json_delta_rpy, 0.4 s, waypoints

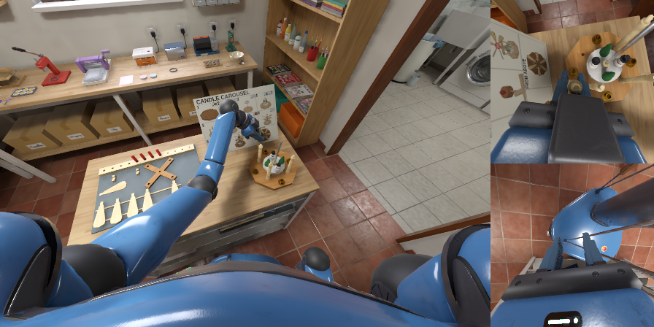R 83 -216 697, -34 1 -94, -58 79 22, 40. L 667 -56 928, 13 -60 -79, -99 -6 -13, 19. Base. Camera 103 2 1498, 58 2 -82, 3 -100 0

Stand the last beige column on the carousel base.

{"right": {"position": {"x": -0.1, "y": -0.1, "z": 0.0}}, "left": {"position": {"x": -9.5, "y": -89.7, "z": -27.8}, "rotation": {"roll": 2.5, "pitch": 5.9, "yaw": -2.0}, "grip": 0.00}, "base": {"forward": -0.1, "left": 0.1, "turn_left": 0.0}}
